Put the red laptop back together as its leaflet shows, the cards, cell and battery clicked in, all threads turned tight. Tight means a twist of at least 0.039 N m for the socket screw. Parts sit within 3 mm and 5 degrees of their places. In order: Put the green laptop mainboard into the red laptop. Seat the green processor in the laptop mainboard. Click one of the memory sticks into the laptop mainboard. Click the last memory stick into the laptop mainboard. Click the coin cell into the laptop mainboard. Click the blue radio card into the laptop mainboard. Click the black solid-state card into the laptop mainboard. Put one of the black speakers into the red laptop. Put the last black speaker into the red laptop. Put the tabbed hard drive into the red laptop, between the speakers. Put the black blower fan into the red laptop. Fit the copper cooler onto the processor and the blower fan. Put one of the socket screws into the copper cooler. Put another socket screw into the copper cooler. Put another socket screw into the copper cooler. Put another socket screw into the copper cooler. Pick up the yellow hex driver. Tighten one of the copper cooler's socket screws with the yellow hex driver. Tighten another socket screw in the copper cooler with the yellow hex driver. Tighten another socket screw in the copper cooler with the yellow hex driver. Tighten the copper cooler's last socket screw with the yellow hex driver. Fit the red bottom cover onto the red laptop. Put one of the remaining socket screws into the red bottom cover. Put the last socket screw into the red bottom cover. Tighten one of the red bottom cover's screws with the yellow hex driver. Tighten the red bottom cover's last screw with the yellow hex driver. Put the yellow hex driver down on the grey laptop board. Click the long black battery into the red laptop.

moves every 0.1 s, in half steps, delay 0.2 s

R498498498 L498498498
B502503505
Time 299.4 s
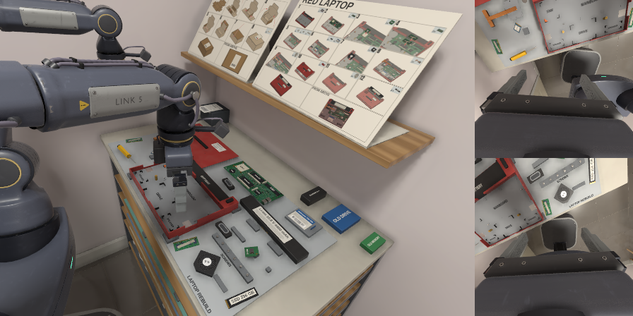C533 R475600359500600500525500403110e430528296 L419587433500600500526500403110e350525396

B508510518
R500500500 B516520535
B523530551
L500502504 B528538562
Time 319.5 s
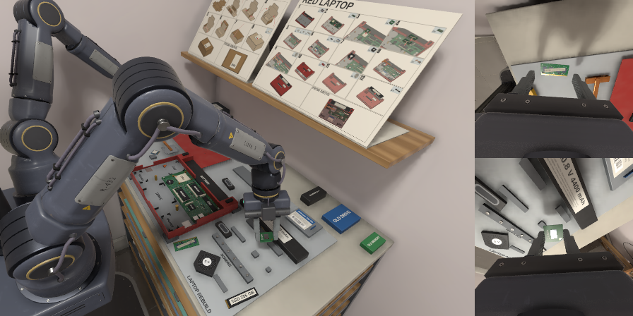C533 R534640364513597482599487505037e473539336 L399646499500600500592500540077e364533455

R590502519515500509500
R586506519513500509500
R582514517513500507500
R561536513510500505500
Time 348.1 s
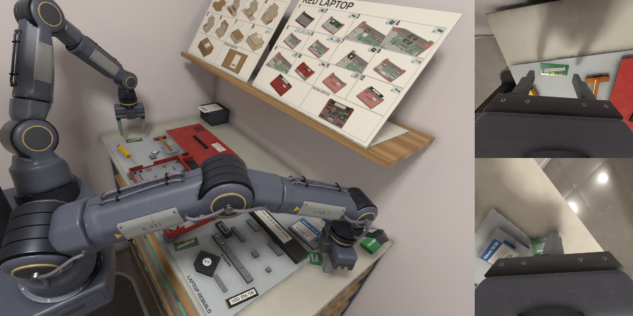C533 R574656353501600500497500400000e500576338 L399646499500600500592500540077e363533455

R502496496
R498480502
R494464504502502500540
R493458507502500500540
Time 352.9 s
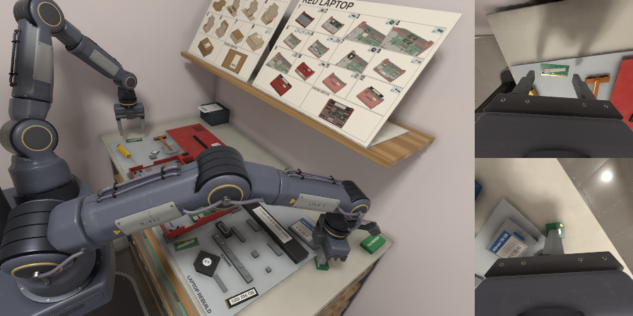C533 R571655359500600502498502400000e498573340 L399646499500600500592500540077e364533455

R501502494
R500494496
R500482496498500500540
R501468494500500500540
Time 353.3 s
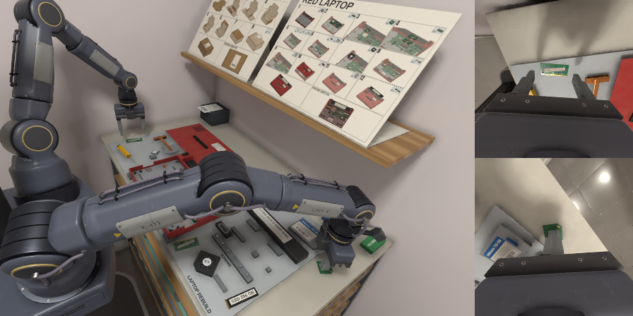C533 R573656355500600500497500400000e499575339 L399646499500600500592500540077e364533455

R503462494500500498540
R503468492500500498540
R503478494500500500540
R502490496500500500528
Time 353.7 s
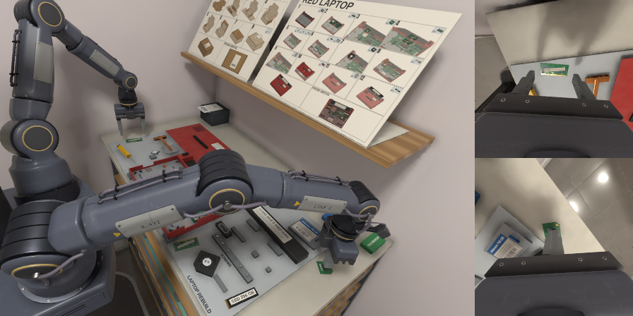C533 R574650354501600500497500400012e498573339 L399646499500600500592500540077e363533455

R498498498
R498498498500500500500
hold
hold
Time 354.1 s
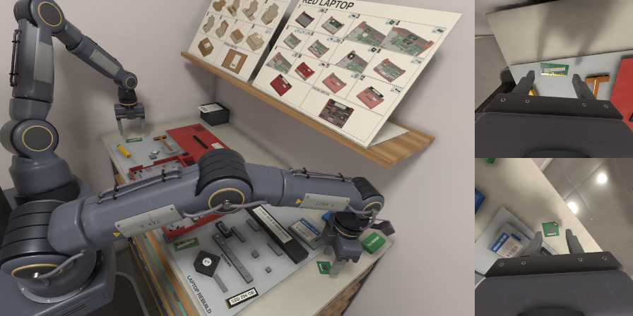C533 R574648354501600500497500400047e498573338 L399646499500600500592500540077e363533455

hold
R498498500
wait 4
R496510504500496500500
R495522510500490500500
R495530510
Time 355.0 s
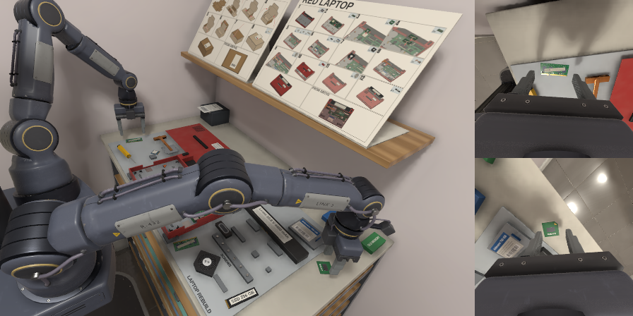C533 R574648354501600500497500400047e498573338 L399646499500600500592500540077e363533455

R496530504500496500500
R498528500
R498524498
R498512498502500500500
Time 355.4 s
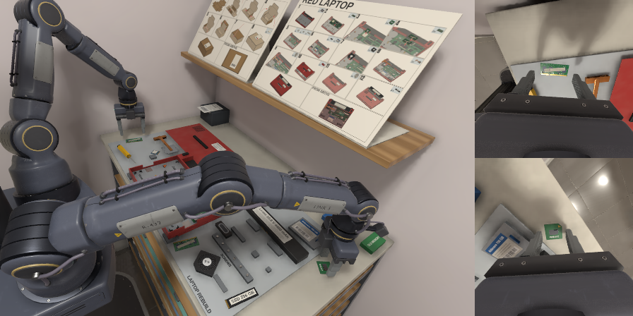C533 R574655355500600500502500400047e499576339 L399646499500600500592500540077e363533455

R498504498
hold
R498504498500500500497
hold
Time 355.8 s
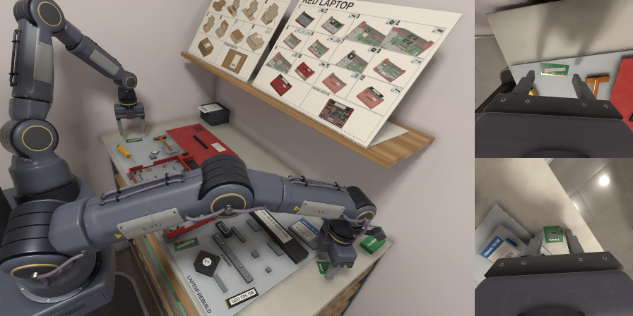C533 R574656355500600500502500400047e499576339 L399646499500600500592500540077e364533455

hold
R498504500500500500497
hold
R498504500500500500497
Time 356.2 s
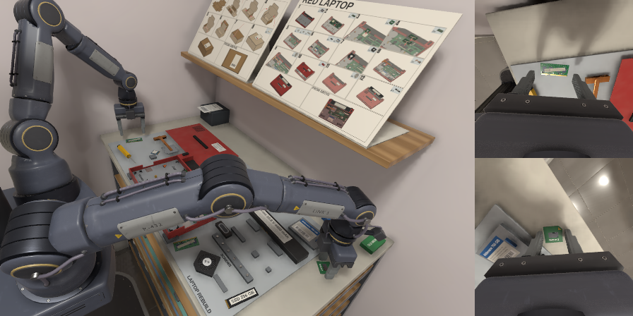C533 R574656355500600500502500400041e499576339 L399646499500600500592500540077e364533455

hold
R498504498500500500497
hold
hold
hold
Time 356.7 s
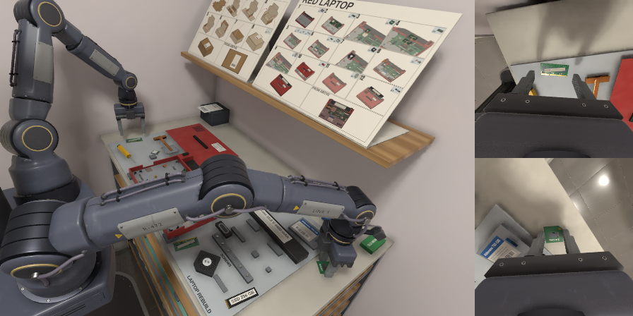C533 R574656356500600500502500400037e499577339 L399646499500600500592500540077e364533455

hold
R498506498
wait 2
R498482498
R498454498
R496422500502496500500
R487414507500490500500
R468434521500470500500
R449468534500452500500
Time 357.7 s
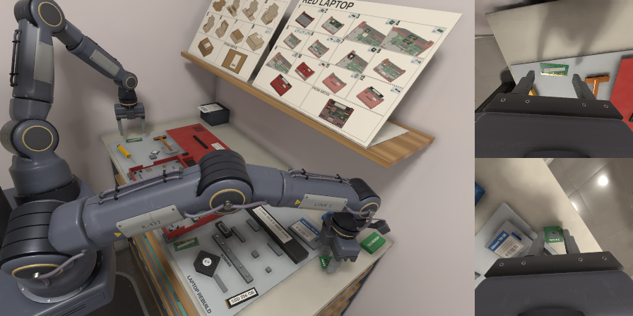C533 R573646356500600501504501400037e497570339 L399646499500600500592500540077e363533455

R439488543500442500500
R437494543500442500500
R434498546500436500500
R430498548500432500500
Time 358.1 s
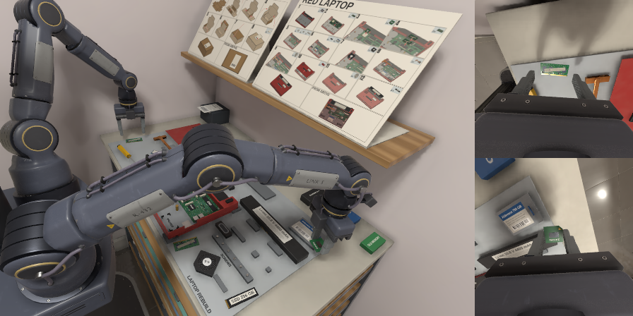C533 R563640363500600500537500407037e490558339 L399646499500600500592500540077e363533455

R426498550500430500500
R426498552500430500500
R424500553500428500500
R426500552500428500500
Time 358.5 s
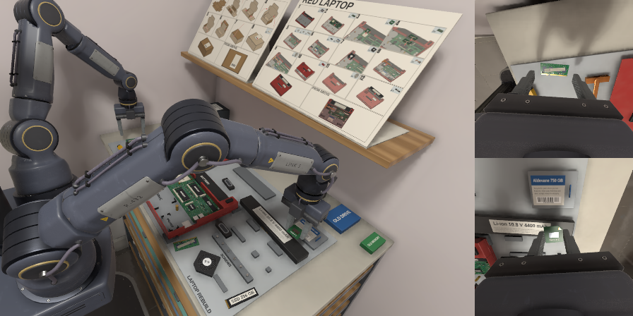C533 R548639373500600500577500436037e484549338 L399646499500600500592500540077e364533455

R426498552500428500500
R424498553500428500500
R426498550500430500500
R426500550500430500500
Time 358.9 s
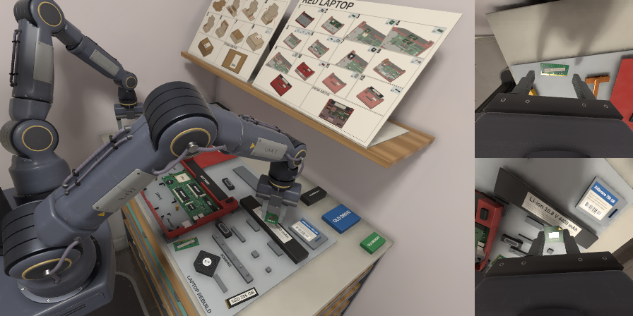C533 R533639385500600501599500484037e479544339 L399646499500600500592500540077e364533455

R426498552500428500500
R424498553498426500500
R426498552500428500500
R424500553500428502500
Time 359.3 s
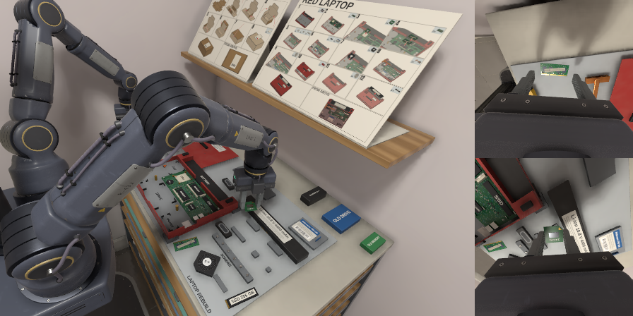C533 R518639395500600500594499535037e476542340 L399646499500600500592500540077e364533455

R428500550500430500500
R426500552500428500500
R424498553500428500500
R424498553500428500500
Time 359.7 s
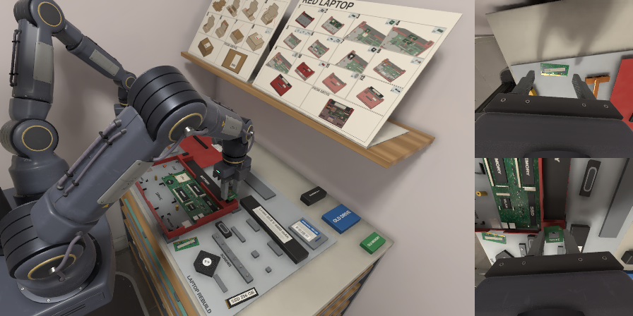C533 R502640406500600500564500577037e475542344 L399646499500600500592500540077e364533455

R428498550500430500500
R426498550500428500500
R424500553500426500500
R426500552502428500500
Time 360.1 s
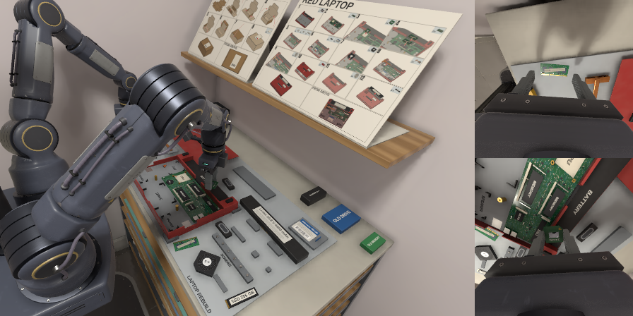C533 R487639418500600500516500599037e474543351 L399646499500600500592500540077e364533455

R426498552502428502500
R430502548500432500500
R441518539500444500500
R456536530500458500500
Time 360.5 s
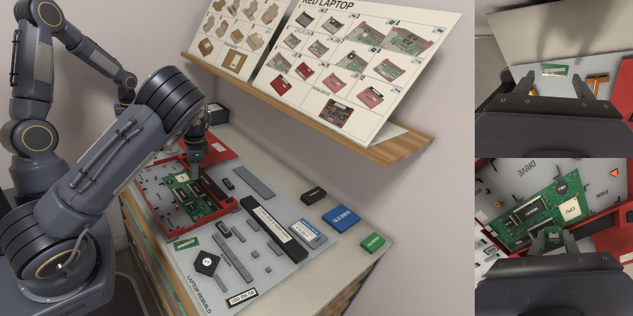C533 R471639429500600500464500593037e474547359 L399646499500600500592500540077e364533455

R479540514500478500500
R490534503
R500518496
hold
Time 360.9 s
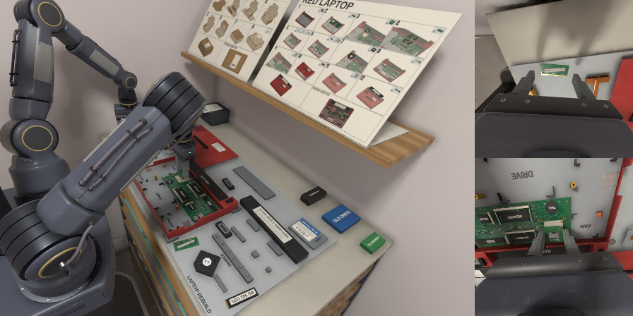C533 R464646434500600500442500581037e474551366 L399646499500600500592500540077e364533455

R500500498
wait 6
R500502496
R502504496502500500500
R502504496
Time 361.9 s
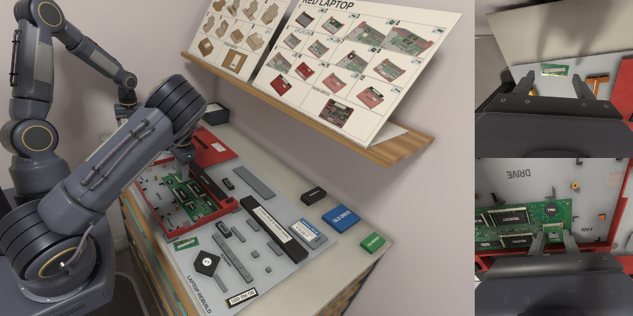C533 R463648434500600500442500581037e474552366 L399646499500600500592500540077e364533455

R500502496
R500504498
R500506498
hold
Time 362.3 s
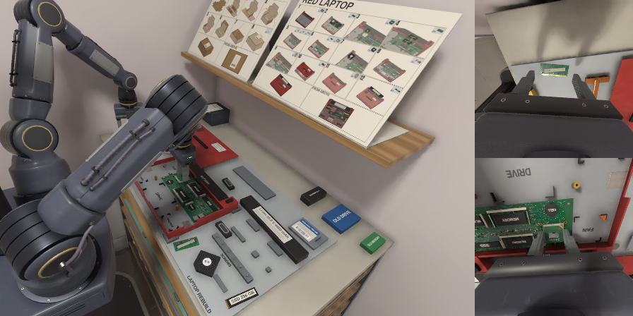C533 R464649434500600501442500581037e474552366 L399646499500600500592500540077e364533455

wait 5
R500498496
hold
hold
hold
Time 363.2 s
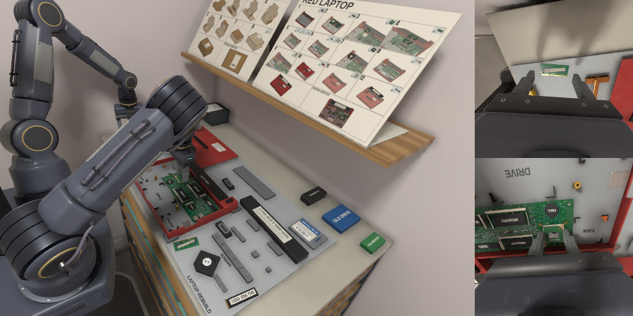C533 R464650434500600500442500581037e475552366 L399646499500600500592500540077e364533455

R500498498500500500490
R500498498500500500505
hold
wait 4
R500496498
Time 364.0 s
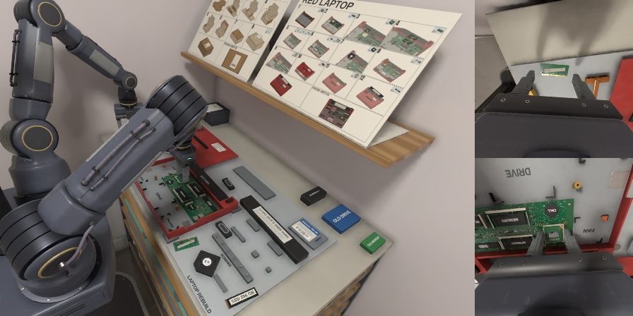C533 R464650434500600500442500581042e475552366 L399646499500600500592500540077e364533455

R500492498
R500490498
R500492498
hold
hold
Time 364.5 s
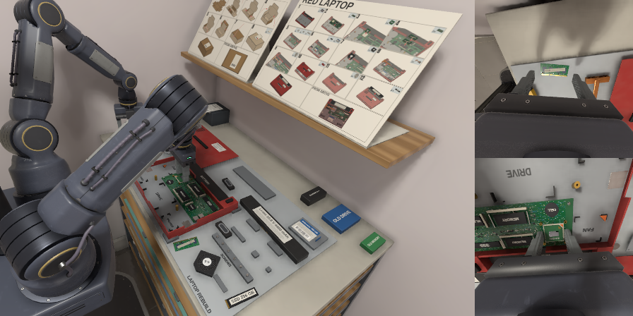C533 R464649434500600500442500581042e474552366 L399646499500600500592500540077e364533455

R500498496500500500482
hold
hold
hold
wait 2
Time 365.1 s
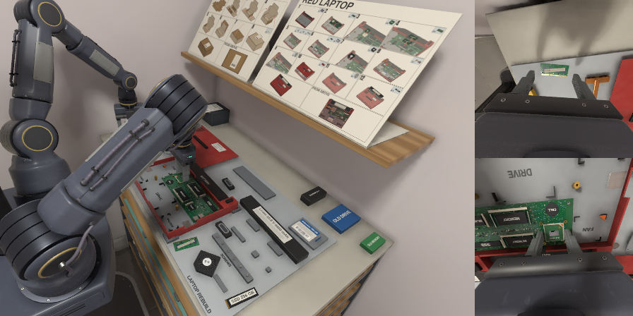C533 R464648433500600500442500581033e474552365 L399646499500600500592500540077e364533455

hold
R498504498
R498506498
R500506498
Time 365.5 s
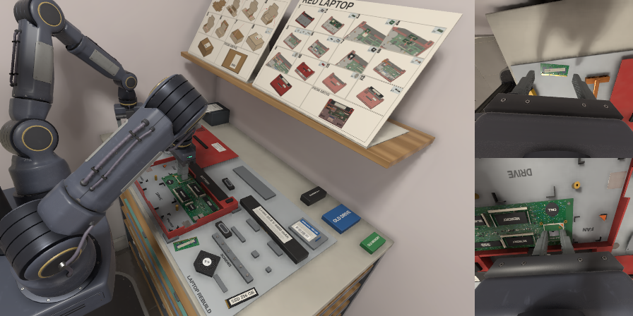C533 R464649434500600500442500581024e474552366 L399646499500600500592500540077e364533455

hold
R502502496
hold
R500500498
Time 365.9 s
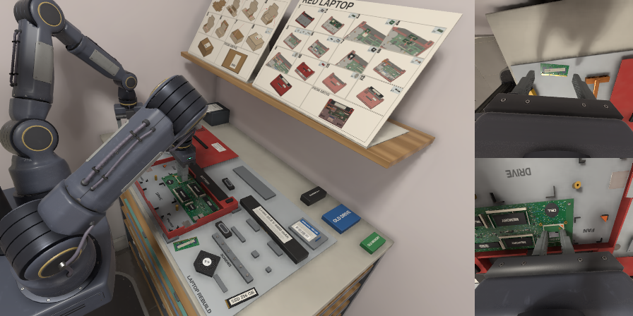C533 R464650434500600500442500581024e475552366 L399646499500600500592500540077e364533455

R498500500
R496500500
R498500500
hold
R504500498
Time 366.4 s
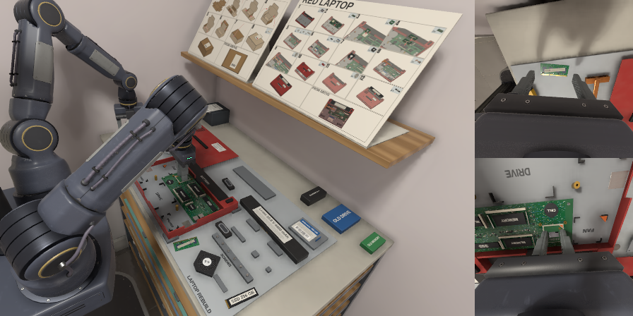C533 R464650434500600500442500581024e474552366 L399646499500600500592500540077e364533455

R502500496
R498500494
R496500494
hold
R500500498
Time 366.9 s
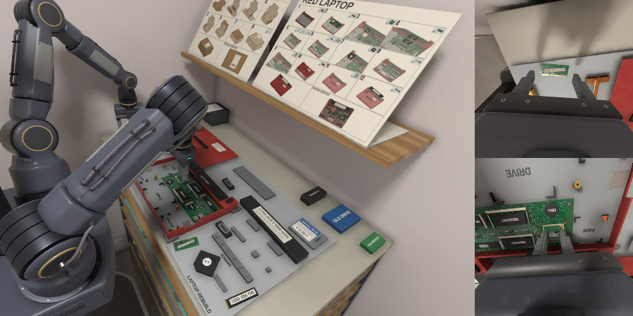C533 R464650433500600500442500581024e474552366 L399646499500600500592500540077e364533455

hold
R502500500
hold
hold
hold
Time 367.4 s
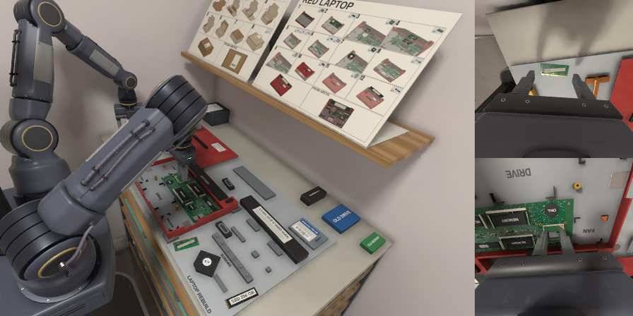C533 R464650434500600500442500581024e475552366 L399646499500600500592500540077e364533455

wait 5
R500476496 L500512498
R501452492500504500540 L502524498
R509442469500520500540 L502532496
R517450442500538500540 L500530496
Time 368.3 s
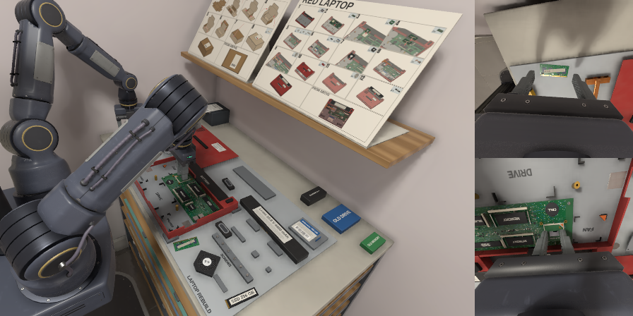C533 R464645433500600500443500582024e474550364 L399649499500600500592500540077e365534456

R527468413500556500540 L498526496
R534482399500568500530 L500520498
R537490393500574500500 L500510498
R537490391500574500500 L500502498502498500497
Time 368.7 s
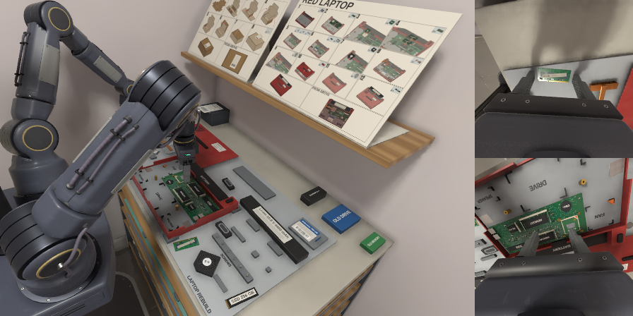C533 R469638418500600500476500597075e472541349 L400655499500600500592500540077e367536459

R537492391500574500500
R537492391500574500500 L500504498500500500500
R535490395500572502500
R535490393500572502500 L498504496500500500497
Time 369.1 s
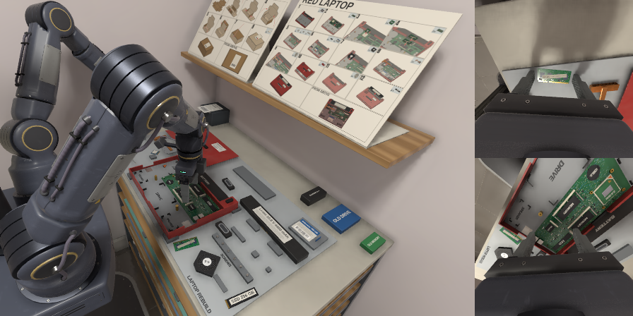C533 R477636396501600501529499596077e466533332 L400655499500600500592500540073e367536459

R537490393498572500500
R535492395498570500500 L498504496500500500497
R532492403498566500500
R529492413500560500500 L498504498500500500497
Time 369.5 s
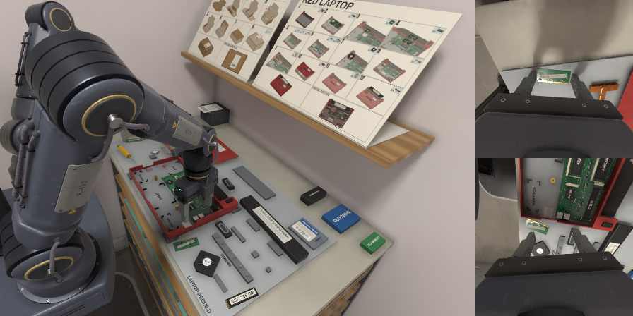C533 R485635374500600501573500568077e457528318 L400655499500600500592500540068e367536459

R521494436500544500500
R513496459498528500500
R506498479
R501498494500504500500
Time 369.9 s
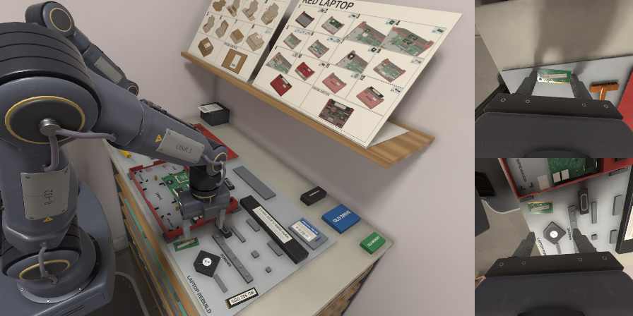C533 R490634360500600500592500540077e451527312 L400655499500600500592500540067e367536460

hold
hold
hold
hold
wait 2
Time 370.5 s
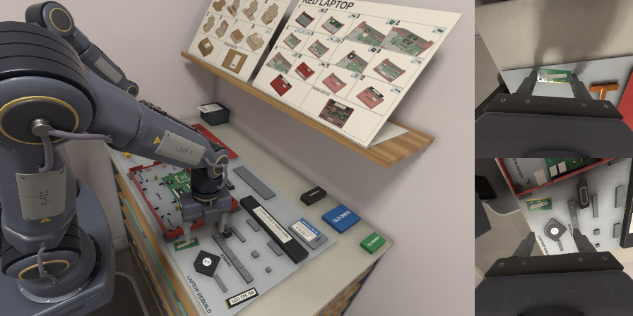C533 R490634359500600500592500539077e451527311 L400655499500600500592500540067e367536460

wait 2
L498480498
L500456496
L505428492500504500500
L513420483500508500500
L535442463500518500500
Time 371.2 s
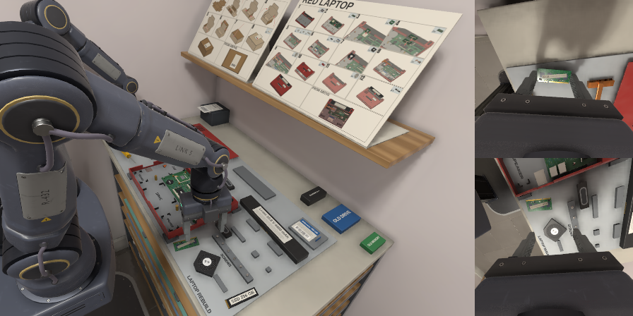C533 R490634359500600500592500539077e451527311 L400647498500600500592500539067e364533455

R498500500 L557472441500528500500
L572492424500536500500
L575498417500538500500
L575500417500540500500
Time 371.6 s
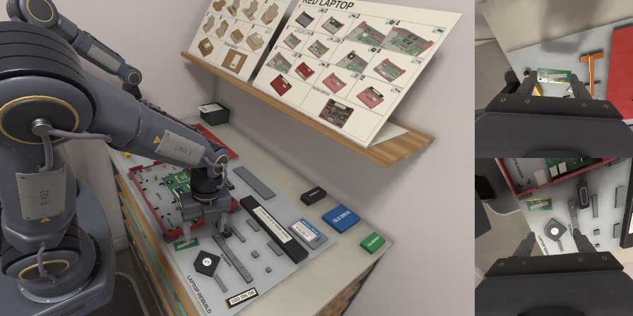C533 R490634360500600500592500539077e451527311 L411639488500600500598500522067e364530450

L578500419500540500500
L577498417498540500500
L577498417498540500500e543508506
L576498419500538498500e545510504
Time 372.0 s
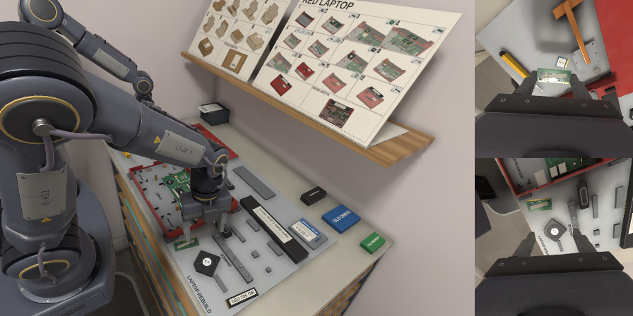C533 R490634359500600500592500539077e451527311 L427639471499600500600501493067e371530449

L577500417500538498500e552512502
L577500417500538500500
L578500419500540500500
L576498419500540498500
